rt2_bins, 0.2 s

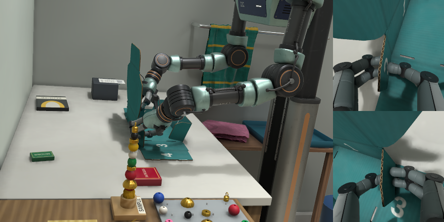R 477 -124 832, 47 50 -73, 40 -86 -32, 2, tips 0 -7 129, 12 11 129, -12 14 131. L 504 152 833, 31 -66 -69, -95 -26 -18, 0, tips 0 5 127, 12 -12 130, -12 -10 131. Base. Camera 759 1385 1270, -25 -93 -27, -97 23 11

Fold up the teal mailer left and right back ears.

0 129 119 129 113 106 159 237 128 125 128 128 131 127 128 131 128 128 128 128 128 128 128 255 128 128 128 128 128 128 128 128 128 128 128 128
